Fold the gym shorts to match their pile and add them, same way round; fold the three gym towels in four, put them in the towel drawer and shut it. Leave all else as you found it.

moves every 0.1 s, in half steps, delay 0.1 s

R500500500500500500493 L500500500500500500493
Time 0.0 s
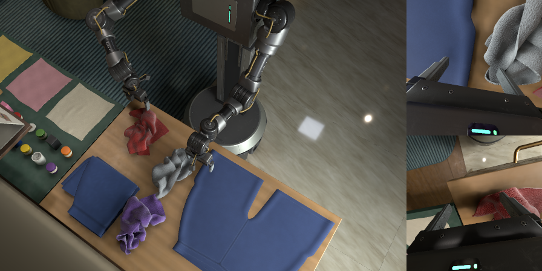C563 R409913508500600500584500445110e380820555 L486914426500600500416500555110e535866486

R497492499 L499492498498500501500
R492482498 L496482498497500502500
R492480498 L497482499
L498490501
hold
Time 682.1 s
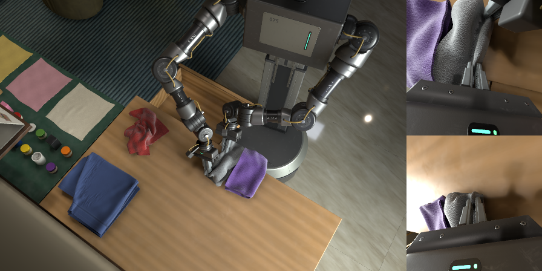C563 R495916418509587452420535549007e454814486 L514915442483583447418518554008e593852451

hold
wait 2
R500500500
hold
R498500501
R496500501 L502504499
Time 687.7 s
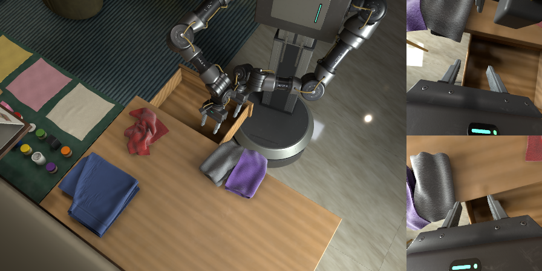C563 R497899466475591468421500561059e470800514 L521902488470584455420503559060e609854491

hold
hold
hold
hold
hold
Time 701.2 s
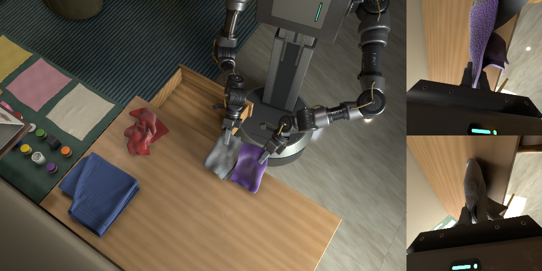C563 R515884438486581444536557573011e521867542 L550883415453581463552558562009e645812441

R495446491520500490500 L495448491520500486500
R495446493519500488500 L495446493518500487500
R496446495517502489500 L497444497517500489500
R499450496514502492500 L499450498514500491500
R499454498511500494500 L500456500512500491500
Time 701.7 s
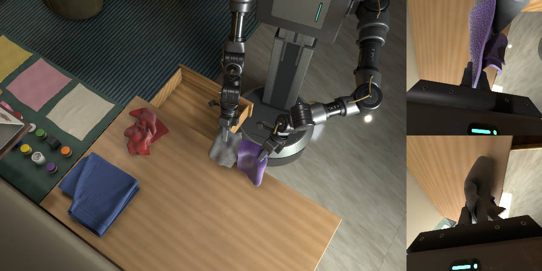C563 R514871437493589455541544580011e527860528 L549871414461589475557545569009e636801440

R500464500509500495500 L500466500509500495500
R500476500507500495500 L500476500507500495500
hold
hold
hold
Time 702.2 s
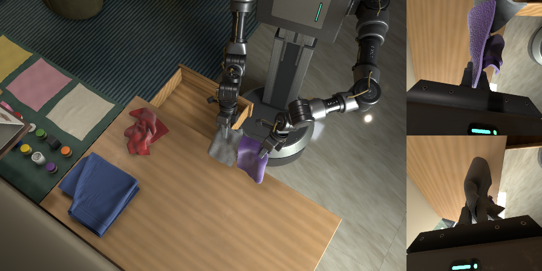C563 R514865436496592460542538582011e527856523 L549864413464591480558539571009e633796439

hold
hold
hold
hold
hold
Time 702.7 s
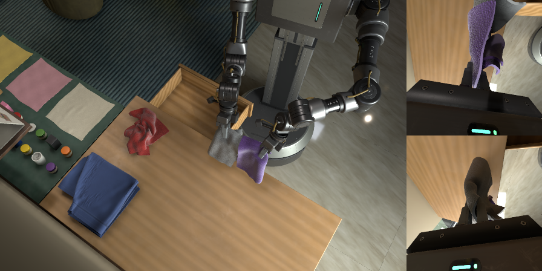C563 R514865436495592460542538582011e527856523 L549864413464591480558539571009e633796439

hold
hold
hold
hold
hold
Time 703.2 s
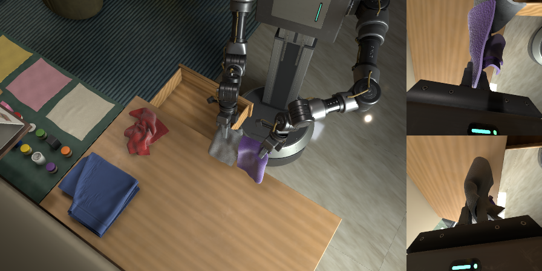C563 R514865436495591460542538582011e527856523 L549864413464591480558539571009e633796439

hold
R495500493 L495500493
R490500485 L490500485
R484502474 L484500474
R479502467500500500500 L478502465
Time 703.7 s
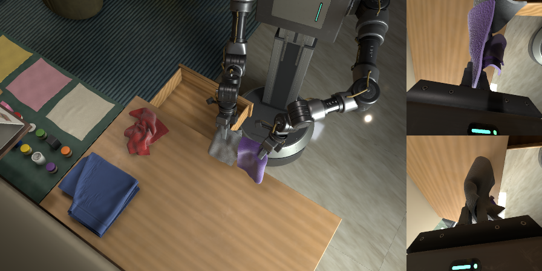C563 R512865433496592460542538582011e527855521 L548865410464591480558539571009e630796440

R474502459 L474502461500500500500
R471502458 L473504457
R470502456498500501500 L470504454498500501500
R472502455 L470502454
R470502454 L470502456
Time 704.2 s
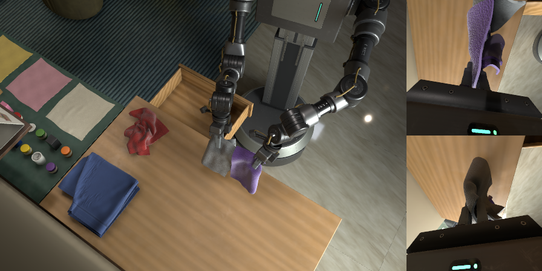C563 R506866423495591459542539582011e523848514 L541866400464591479558540571009e617794444

R470502456498500501500 L471504458
R476502464 L479510467e403494560
R483500477 L483498472496498501500e423502555
R487498482 L486488473494498502500e458504531
R490498480501500502500 L488492479498498501500e479508519
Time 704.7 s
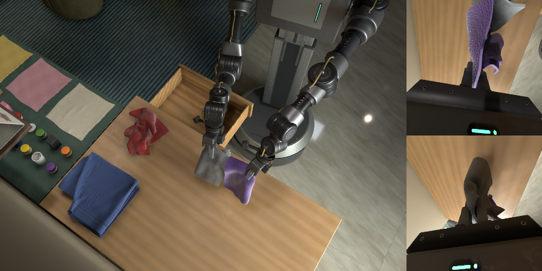C563 R499866414495591458542540581011e520841508 L534866390463590478558541570009e596792457

R491502482 L494504483
R492500484 L495504487
hold
hold
hold
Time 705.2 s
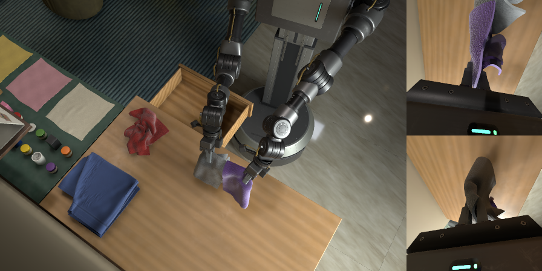C563 R497867410494591458541541581011e519838506 L532866387463590477558541571009e594796459

hold
R501500502
hold
R498502501
hold
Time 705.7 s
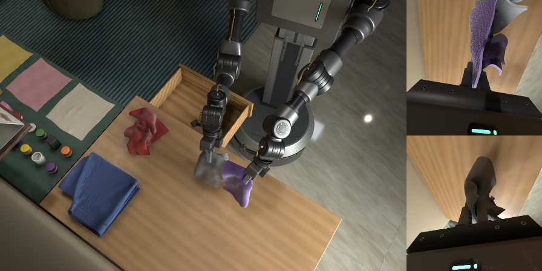C563 R497867410494591458541541581011e519838506 L532866387463590477557541571009e595796459

hold
R501498502
hold
hold
hold
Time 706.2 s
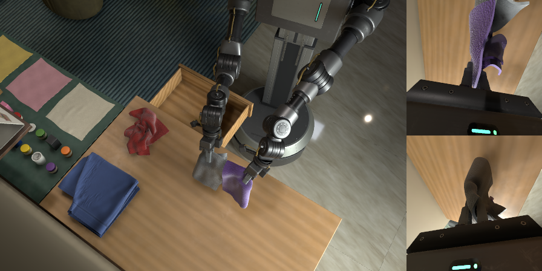C563 R497867410494591458541541581011e519838506 L532866387463590477557542571009e595796459

hold
hold
hold
hold
hold
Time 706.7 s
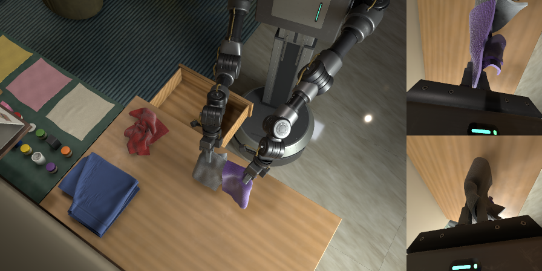C563 R497867410494591458541541581011e519838506 L532866387463590477557542571009e595796459

hold
hold
hold
hold
hold
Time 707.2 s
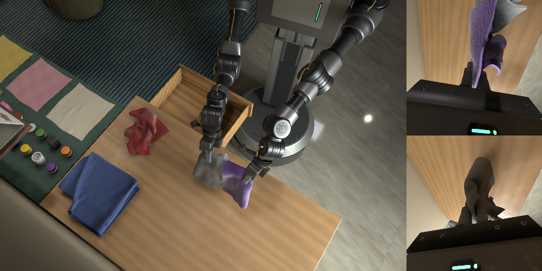C563 R497867410494591458541541581011e519838506 L532866387463590477557542571009e595796459

hold
hold
hold
hold
hold
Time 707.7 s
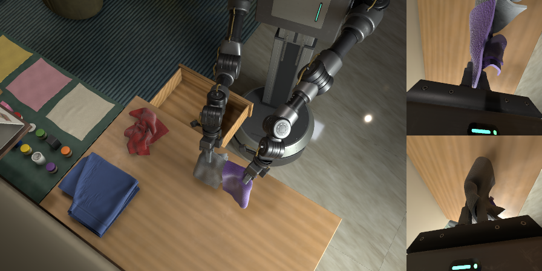C563 R497867410494591458541541581011e519838506 L532866387463590477557542571009e595796459

hold
hold
hold
hold
hold
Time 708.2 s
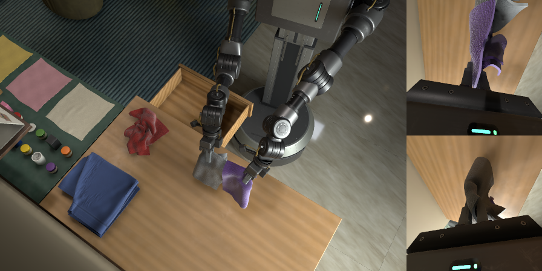C563 R497867410494591458541541581011e519838506 L532866387463590477557542571009e595796459

hold
hold
hold
hold
hold
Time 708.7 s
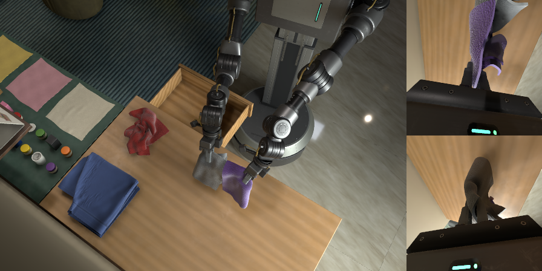C563 R497867410494591458541541581011e519838506 L532866387463590477557542571009e595796459

hold
hold
hold
hold
Re488498502
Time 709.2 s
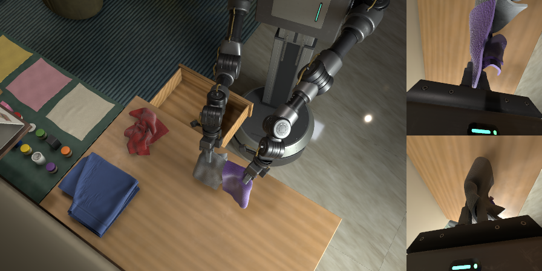C563 R497867410494591458541541581011e519838506 L532866387463590477557542571009e595796459

Re480498503
Re475492501
Re471488498
Re469482497
Re466476494
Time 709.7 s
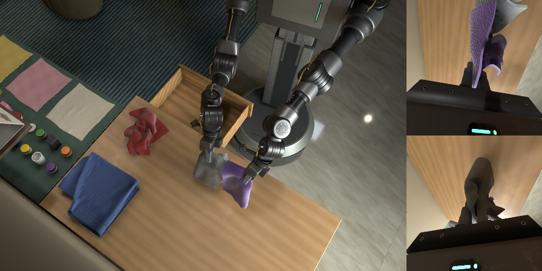C563 R497867410493590458541541581011e514837506 L532866387463590477557542571009e595796459

Re454466492
Re437452487
R500498500500500500500e422438485
Re407420480
Re416420483 L501500502
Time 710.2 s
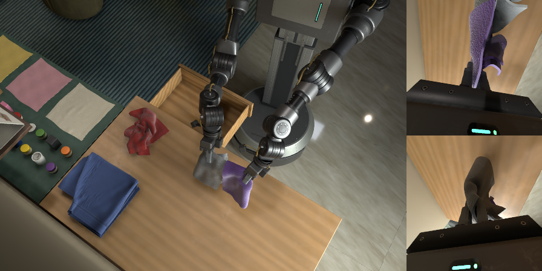C563 R497866409491589456541543580011e505829504 L532866387463590477557542571009e595796459

R498506511504498494500e449442489
Re464450490
Re467450491
Re466442489
Re456424487
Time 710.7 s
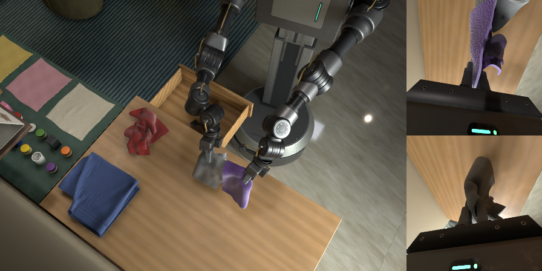C563 R497867410494590457541541581011e497819503 L532866387463590477557542571009e595796459

Re465428488
Re473440491
Re481442490
Re485450493
Re490464495
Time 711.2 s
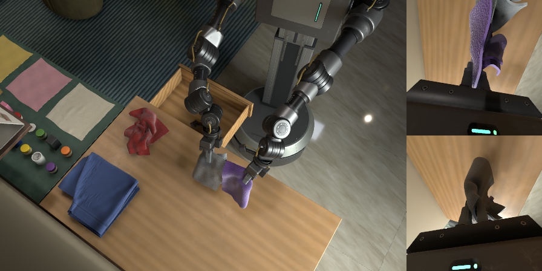C563 R497867410493590457541542581011e491805500 L532866387463590477557541571009e595796459

Re495484498
Re495486498
Re496486500
Re496486500
R501498502e496486500
